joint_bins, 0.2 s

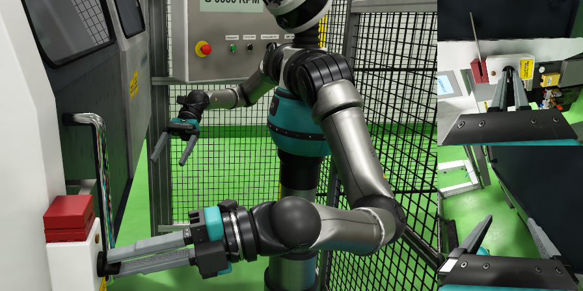R joints 14 61 -32 133 -110 43 -11, 354 -66 1012, 39 72 -57, 86 -50 -4, 80. L joints -17 37 52 101 -94 48 -129, 397 528 1091, 98 1 -20, -20 -6 -98, 12. Torso joints 322. Camera 317 971 1392, -9 -95 -31, -100 9 1

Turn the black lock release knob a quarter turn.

128 128 128 128 128 128 128 255 127 128 128 128 129 128 112 17 128
